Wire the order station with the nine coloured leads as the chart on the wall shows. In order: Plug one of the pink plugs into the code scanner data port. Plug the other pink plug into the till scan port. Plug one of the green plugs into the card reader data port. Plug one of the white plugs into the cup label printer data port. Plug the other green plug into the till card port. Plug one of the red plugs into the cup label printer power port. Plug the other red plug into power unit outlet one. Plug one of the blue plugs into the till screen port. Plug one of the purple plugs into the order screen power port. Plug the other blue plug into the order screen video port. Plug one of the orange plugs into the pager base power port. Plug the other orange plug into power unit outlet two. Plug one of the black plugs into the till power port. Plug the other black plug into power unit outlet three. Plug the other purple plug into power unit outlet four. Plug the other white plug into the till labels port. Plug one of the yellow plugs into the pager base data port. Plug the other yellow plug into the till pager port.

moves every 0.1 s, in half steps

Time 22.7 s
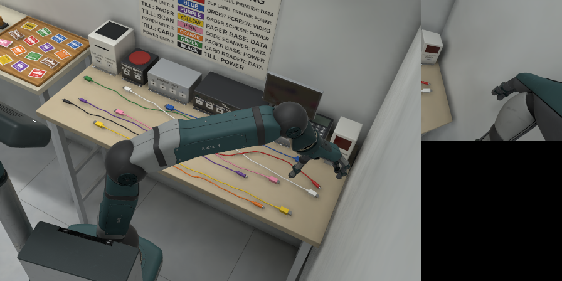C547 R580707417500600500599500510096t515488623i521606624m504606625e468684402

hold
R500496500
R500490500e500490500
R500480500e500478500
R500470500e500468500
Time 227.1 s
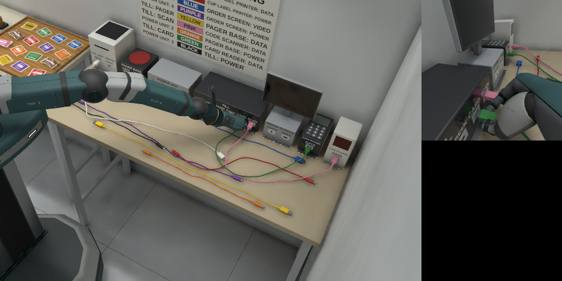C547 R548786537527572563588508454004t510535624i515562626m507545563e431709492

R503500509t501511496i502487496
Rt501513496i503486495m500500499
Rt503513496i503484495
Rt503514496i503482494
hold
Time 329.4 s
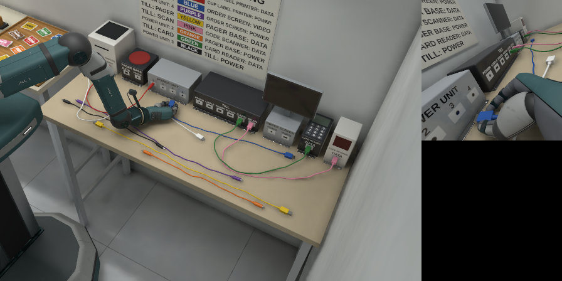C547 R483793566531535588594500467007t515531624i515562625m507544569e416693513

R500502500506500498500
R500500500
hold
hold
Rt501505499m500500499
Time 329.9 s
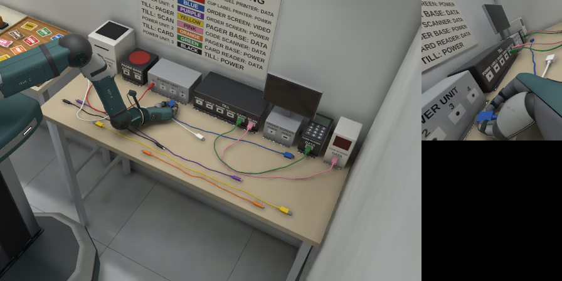C547 R483793566531534589594500467007t515531624i515562625m507544569e416694513

Rt501506499i501494499
R500498500500500500500m500500498
R500492500
R499486498
R499480498
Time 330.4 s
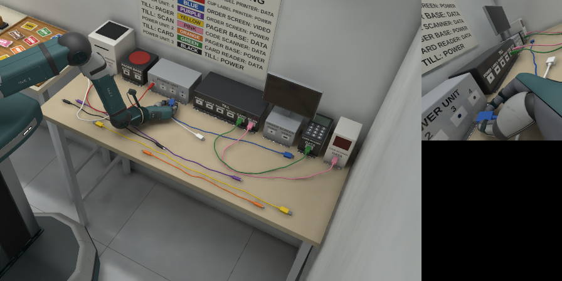C547 R483791566531534589594500467006t515532625i516562626m507544567e416693513

R500476500
R500472500
R500478500
hold
R500498500
hold
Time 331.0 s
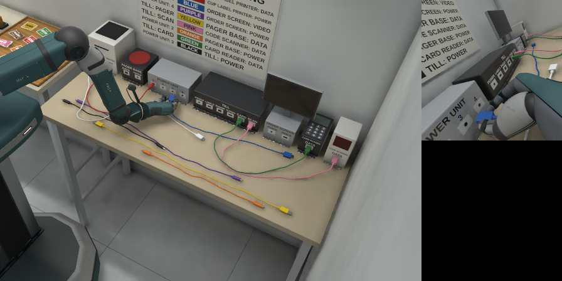C547 R483786566531534589594500467006t515532625i516561626m507544567e415688513

hold
hold
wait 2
R493490492
R487482481497500499500
R474484465497502499500
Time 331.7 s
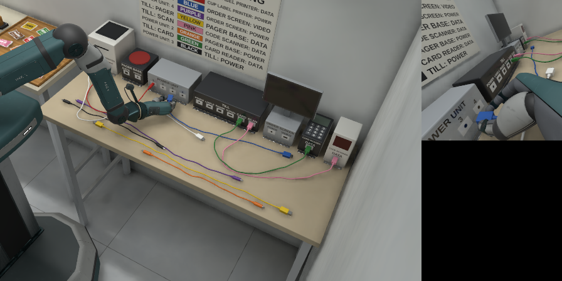C547 R481784563532535588594499466006t515532625i516561626m507544567e415685512

R466492453497504499500
R461494446497504497500t501506498i501494498m500501499
R459496445497504497500t501507498i501493498
R461496450497504499500t501508498i501492498m500501498
R469498460497504499500t501510497i501491497m500500498
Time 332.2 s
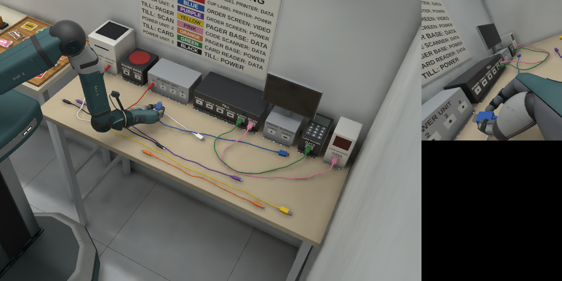C547 R471783549535537586593497463006t515532624i516561625m507545565e415680508

R484500478t501511497i501490497m500500498
R494502494t501509497i501491497m500500498
Rt501505499i501495499
Rm500500501
R500498500
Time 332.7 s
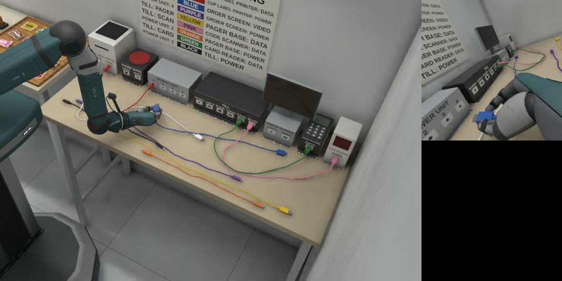C547 R470783547536537586593496463006t515532624i516561626m507545563e415680507

Rm500500502
hold
hold
R500498500
hold
hold
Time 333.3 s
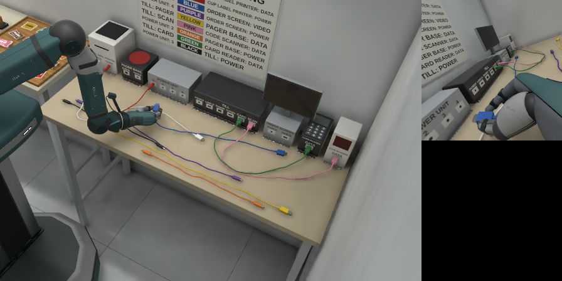C547 R470783547536537586593496463006t515532624i516561626m507545565e415679507

hold
hold
R502490489500502500500
R505482473498504501500
R508486450496508501500
R513492431496512501500
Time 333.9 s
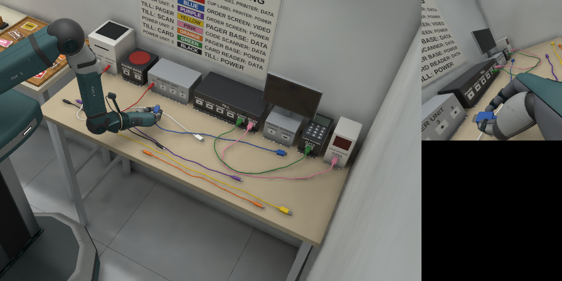C547 R471780541539539584591496459005t515533624i516561626m507545565e415676504

R527496416497516503500
R541496407495520504500
R562496414493520505500
R582498426493518505500i500494498m500500501
R596498436495516504500t500506498i500493498
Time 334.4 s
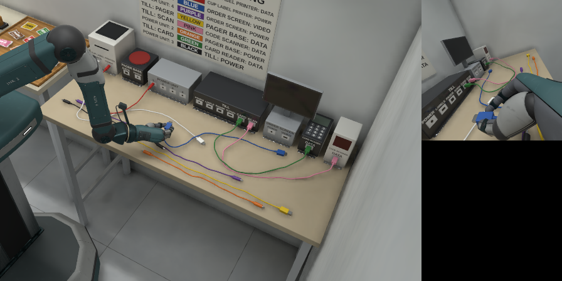C547 R482779521549543576584497447005t516533624i516561626m507545565e419673491

R601496438495514504500t500508498i501492498m500500499
R602494440493514505500t500509497i501491497m500500498
R600496441494512506500t501510497i502490497
R591496446496510506500t501511497i502489496m500500498
R579496452497508503500
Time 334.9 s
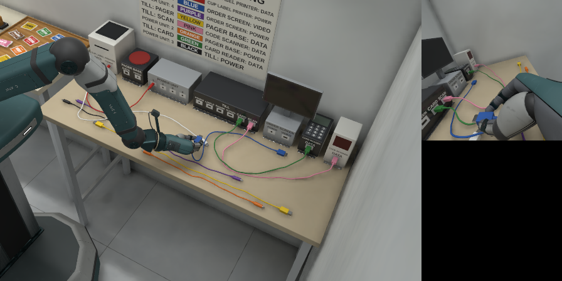C547 R511779505556549566577498436005t515533624i516560625m507545564e423676481

R566498459496508501500
R552498466497506503500
R529500481
R509500490
Rt502510497i501492497
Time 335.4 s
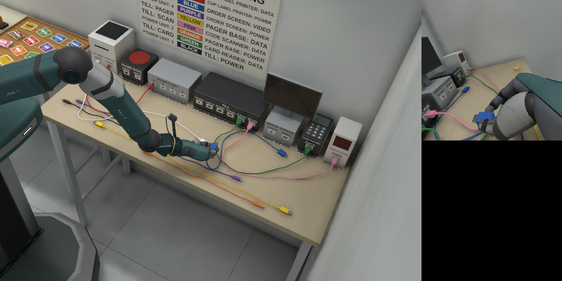C547 R522779499558552563575499433005t515532624i516559625m507545563e424680478

Rt501506498i500496498
Rt501505499i500497499m499500501
Rm499500502
hold
Ri501495499m500500502 B495500500
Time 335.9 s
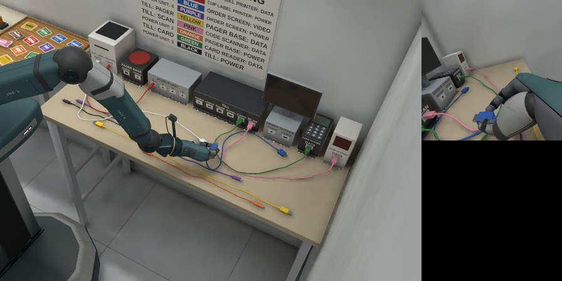C547 R522779498558552563574498433005t515533624i515561625m506544564e424680478

B484500500
B474500500
B474500500
B484500500
R505502496500500500500
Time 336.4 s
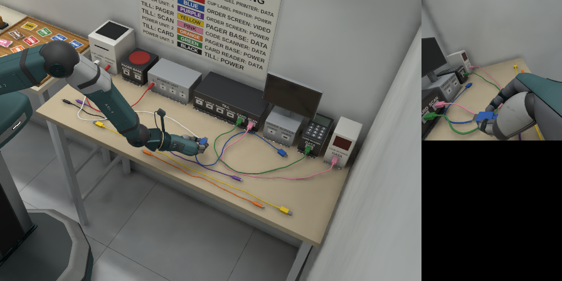C547 R513778503558552563574498433005t515533624i516561625m506544565e415679483

R506504498
hold
hold
hold
hold
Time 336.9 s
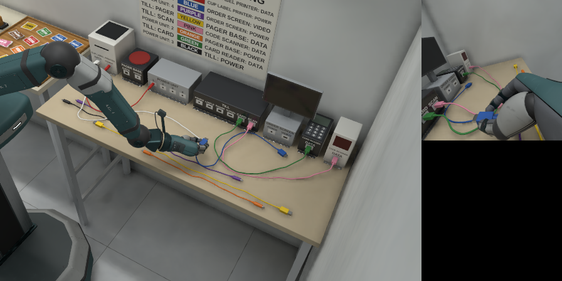C547 R514779503558552563574498433005t515533624i516561625m506544565e416680483

hold
hold
R506492511500498500500
R516486526500496500500
R528492547500492500500
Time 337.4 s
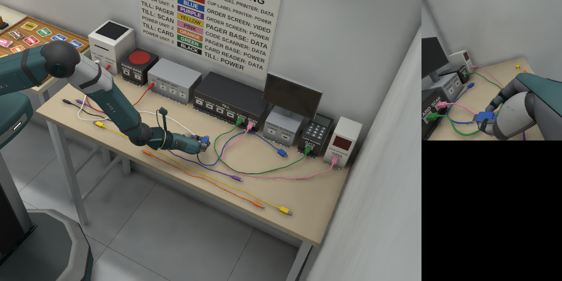C547 R515777506557552564575498434005t515533624i516561625m506544565e415679484

R537506567500490500500
R548514580500488500500i500494498
R553518587500488500500t501506498i501493498
R552522579500490500500t500508498i501492498m500500499
R548524568500492500500t500509497i501491497m500500498
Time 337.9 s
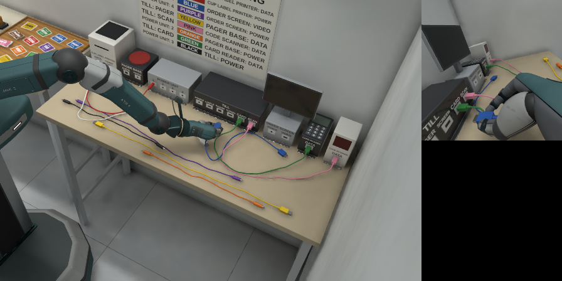C547 R528781527550552569581498442005t516533624i516560625m506544565e418693492

R540522552500494500500t500510497i501490497
R533518537500496500500t501511497i502489497
R518510519
hold
Rt501510497i501492497m500501499
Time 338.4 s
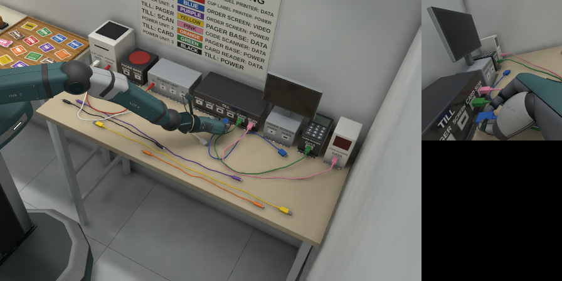C547 R535785535548552571583498445004t515533624i516560625m506544563e419705495

R499500498499500498500t500506498i500495498
Rt500505499i500496499m500500501
Rm500499502
hold
Rm500500502
